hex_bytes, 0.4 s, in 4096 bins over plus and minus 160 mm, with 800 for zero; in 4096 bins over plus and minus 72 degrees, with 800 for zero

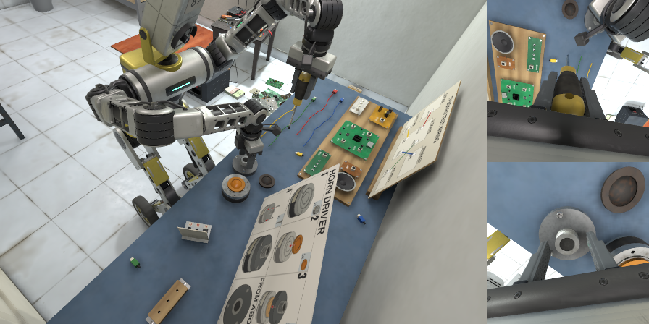R 81 711 604, 0 100 0, 38 0 -92, 55. L 208 446 642, 0 100 0, -81 0 59, 32. Base. Camera 1538, 8 77 64, 99 -10 0

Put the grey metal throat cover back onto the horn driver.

7FF802851800800800808800800800800800800D71800800800
